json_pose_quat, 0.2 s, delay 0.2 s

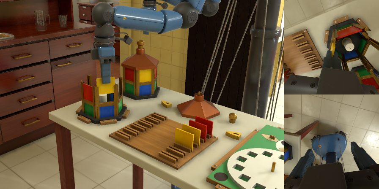R 449 -105 205, 0 0 -100, 0 -100 0, 94. L 407 550 152, -1 0 -100, 59 -81 -1, 3. Base. Camera -34 1514 526, 28 -88 -38, -95 -31 1
{"right": {"position": [0.449, -0.105, 0.205], "rotation": [0.000, -1.000, 0.000, 0.000], "gripper": 0.094}, "left": {"position": [0.407, 0.550, 0.152], "rotation": [0.002, -0.951, -0.310, 0.003], "gripper": 0.003}, "base": [0.000, 0.000, 0.000]}

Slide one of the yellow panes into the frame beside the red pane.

{"left": {"position": [0.407, 0.550, 0.118], "rotation": [0.000, -0.950, -0.311, 0.002], "gripper": 0.000}}
